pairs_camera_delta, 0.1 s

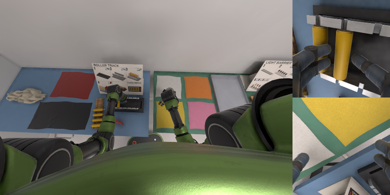R 151 11 912, -11 32 94, -55 77 -33, 99, tips 0 -59 145, 12 58 147, -12 57 146. L -243 43 972, -37 36 85, 93 19 33, 31, tips 0 24 145, 12 -24 147, -12 -24 147. Base. Head -9 66. Camera 1764, 0 -41 -91

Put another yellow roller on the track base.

R: position x=+0 y=+0 z=+0 grip=+1 thumb thumb_x=+0 thumb_y=+0 thumb_z=+0 index index_x=+0 index_y=+0 index_z=+0 middle middle_x=+0 middle_y=+0 middle_z=+0 | L: position x=+0 y=-8 z=-20 rotation rx=+0.0 ry=-0.1 rz=-0.2 grip=+1 thumb thumb_x=+0 thumb_y=+0 thumb_z=+0 index index_x=+0 index_y=+0 index_z=+0 middle middle_x=+0 middle_y=+0 middle_z=+0 | base forward=+0 left=+0 turn_left=+0.0
